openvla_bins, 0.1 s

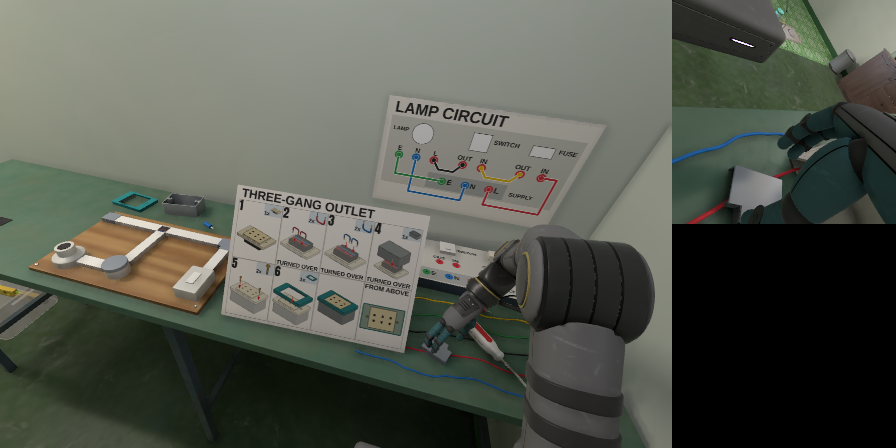R 231 245 633, -10 82 57, -92 15 -37, 58, tips 13 4 105, 17 75 105, 3 75 106. Base. Camera 600, 8 -81 -58

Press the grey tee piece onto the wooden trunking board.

128 128 128 128 128 128 185 128 128 128 128 128 128 128 128 128 128 128 128
